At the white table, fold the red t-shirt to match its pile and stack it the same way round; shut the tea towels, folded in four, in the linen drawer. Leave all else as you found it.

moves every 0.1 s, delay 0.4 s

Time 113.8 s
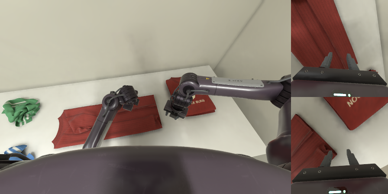C558 R538655313499600502591502458046e606562293 L479651334495595532535472589046e439623245 E500558

R490505497500490500500 L512503511499516505500
R489504497500489500500 L513504512499516505500
R489505497500489500500 L516505513498517505500
R490505497500490500500 L519506515497517504500
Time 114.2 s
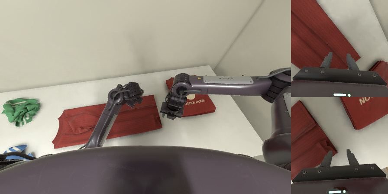C558 R534657312500600500596500473046e601561298 L485653339495595531558478578046e443623252 E500558

R491506497500490500500 L522508517496516503500
R491506497500489500500 L524509518495516503500
R491507497500489500500 L525510519495516503500
R492508498500490500500 L525510520495516503500
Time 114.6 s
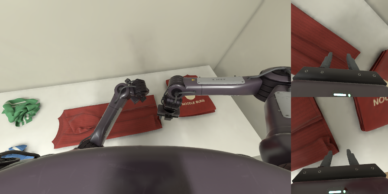C558 R530659311500600500599500489046e597563300 L491655345495595529578485561046e445620261 E500558

R491509497500491500500 L523512518495517503500
R491509497501492500500 L520514515496516502500
R493512498501495500500 L516515512497511501500
R495514498500498500500 L512515509499506501500
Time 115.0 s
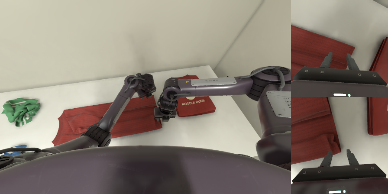C558 R526662311500600500600500505046e592565302 L502659353496597523591494541046e452614274 E500558

R498512498 L505515505
R499508499 L500513501
R499504499 L499507499500500499500
hold
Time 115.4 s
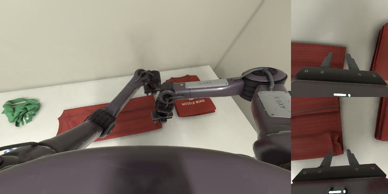C558 R522667310500600500599500517046e589567303 L511666360497598517598500520046e457604287 E500558

L499499498
L499499498
hold
hold
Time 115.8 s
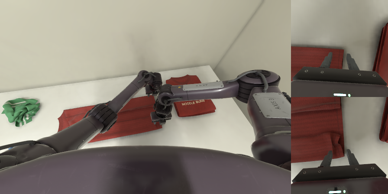C558 R522671310500600500598500517046e587569303 L513672362497599517598500518046e458602289 E500558

hold
L500498498
hold
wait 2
R499501499 L498500499
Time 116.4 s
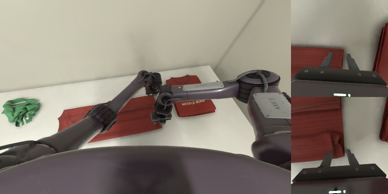C558 R522671310500600500599500517046e587569303 L513671362497599517598500518046e458602289 E500558

R499503499 L498502499
R499504498 L498503498
R498505498 L497504498
R498507497 L496506498
R498508497 L496508499
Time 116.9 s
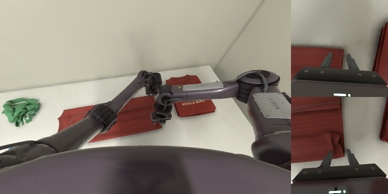C558 R522672310500600500599500517046e587569303 L513672362497599517598500518046e458602289 E500558

R498509498 L497508499
R499509498 L498507499
R499507498 L498507498
R499506499 L499505498
